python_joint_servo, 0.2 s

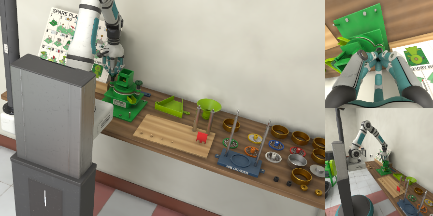R joints -10 21 112 -4 47 -7, 540 74 168, 1 -5 -100, 94 34 -1, 13, tips 0 -17 147, 12 -4 146, 6 11 146, -9 11 147, -14 -4 147. Torso joints 703. Base. Camera -1106 -655 1119, 82 22 -53, 34 -93 13
arm.servo_j([-0.178, 0.368, 1.951, -0.067, 0.821, -0.126])
arm.gripper.move(0.013)
arm.move_thumb(0.000, -0.017, 0.147)
arm.move_index(0.012, -0.004, 0.146)
arm.move_middle(0.006, 0.011, 0.146)
arm.move_ring(-0.009, 0.011, 0.147)
arm.move_little(-0.014, -0.004, 0.147)
torso.move(0.703)
base.move(0.000, 0.000, 0.000)

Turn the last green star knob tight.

arm.servo_j([-0.180, 0.388, 1.950, -0.065, 0.814, 0.364])
arm.gripper.move(0.017)
arm.move_thumb(0.000, -0.011, 0.144)
arm.move_index(0.017, -0.004, 0.148)
arm.move_middle(0.011, 0.016, 0.149)
arm.move_ring(-0.013, 0.015, 0.148)
arm.move_little(-0.017, -0.003, 0.148)
torso.move(0.702)
